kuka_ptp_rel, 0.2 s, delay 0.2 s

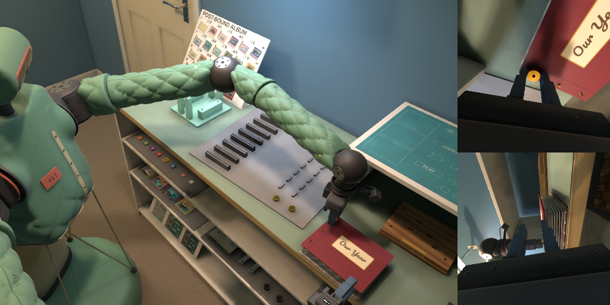R joints 102 41 -123 81 -117 -31 121, 1030 -173 880, 58 81 1, 9 -5 -99, 26. L joints 104 16 -107 62 -73 85 20, 990 41 876, 0 1 -100, -39 -92 -1, 25. Torso joints 461. Base. Camera 822 -704 1758, -14 73 -67, 98 20 1

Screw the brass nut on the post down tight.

L: PTP_REL {A1 -0.31, A2 0.10, A3 0.60, A4 -0.14, A5 -0.17, A6 0.29, A7 -5.55}
L: GRIP(0.5)
